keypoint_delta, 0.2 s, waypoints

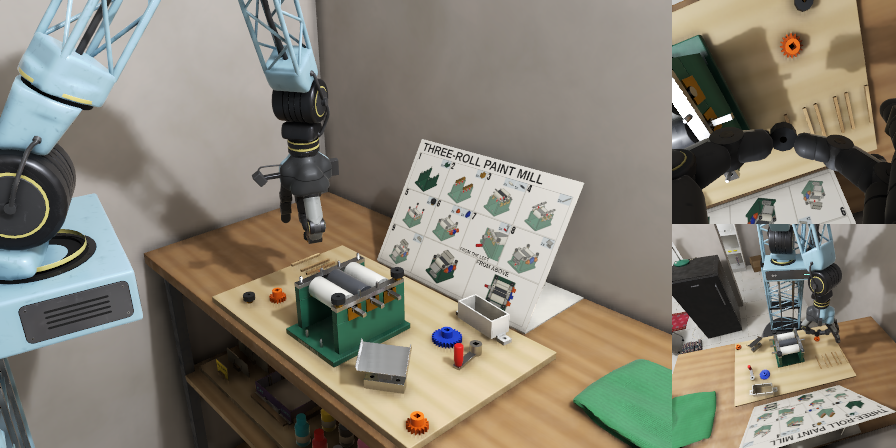R -85 555 1215, -1 100 8, -26 -8 96, 18, tips 0 -22 158, 30 96 176, 0 19 160, -30 95 176. Base. Camera 720, -2 41 91, 100 6 0

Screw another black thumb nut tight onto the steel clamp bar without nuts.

R524498493494499515487501480t500506496i500500500m500488494r500501500 B500500500
